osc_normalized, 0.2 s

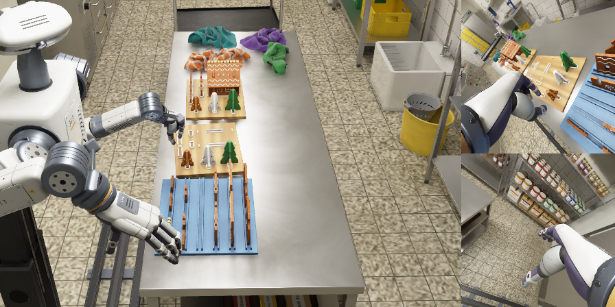R 365 -507 1430, 0 0 -100, 100 0 0, 96, tips 15 -12 123, 21 106 124, 4 106 125, -13 107 122, -28 104 102. L 349 420 1036, 3 5 -100, -50 -86 -6, 13, tips 15 -27 124, 15 -66 125, 6 -43 74, -10 -40 66, -22 -39 59. Base. Camera 511 -1254 2189, 1 81 -59, 100 -1 1

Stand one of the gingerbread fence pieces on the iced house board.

[0.000, 0.000, 0.000, 0.000, 0.000, 0.000, -1.00, 0.000, 0.000, 0.000, 0.000, 0.000, 0.000, 0.000, 0.000, 0.000, 0.000, 0.000, 0.000, 0.000, 0.000, 0.000, -0.030, -0.077, -0.062, -0.008, 0.011, -0.214, 0.90, 0.004, -0.018, -0.005, 0.004, 0.019, -0.005, 0.001, -0.002, -0.006, 0.000, -0.001, -0.006, 0.000, 0.000, 0.000, 0.000, 0.000, 0.000]
